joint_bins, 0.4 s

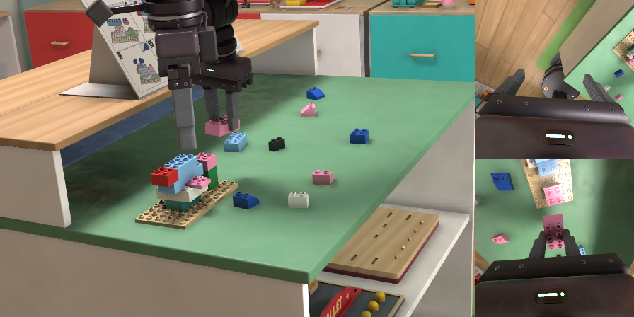R joints 98 21 -117 76 -74 8 78, 548 -163 114, 2 -13 -99, 92 -39 7, 31. L joints 126 46 -128 98 -77 22 151, 492 282 247, 0 0 -100, 26 -97 0, 110. Torso joints 716. Base. Camera 241 1167 519, 20 -92 -33, -98 -18 -8

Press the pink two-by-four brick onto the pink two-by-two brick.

125 88 116 92 140 143 115 2 128 128 128 128 128 128 128 255 127 128 128 128
